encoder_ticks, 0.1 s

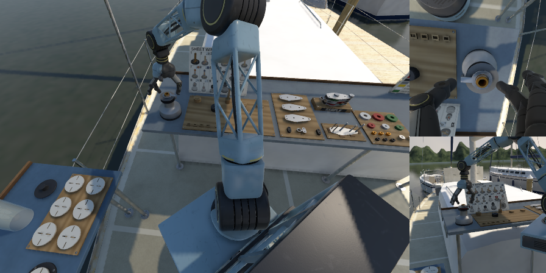R joints 31 37 33 90 -21 58 -45, 777 -107 173, 3 2 -100, 62 78 3, 85, tips 0 -57 177, 30 100 174, 0 51 179, -30 101 174. Torso joints 485. Base. Camera 2 161 770, 50 -34 -79, -56 -83 0
2406,2466,2424,3069,1808,2713,1540,85,0,-57,177,30,100,174,0,51,179,-30,101,174,485,0,0,2048

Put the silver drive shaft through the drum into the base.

2406,2460,2426,3059,1813,2729,1536,105,0,-68,176,30,116,164,0,61,178,-30,116,164,484,0,0,2048
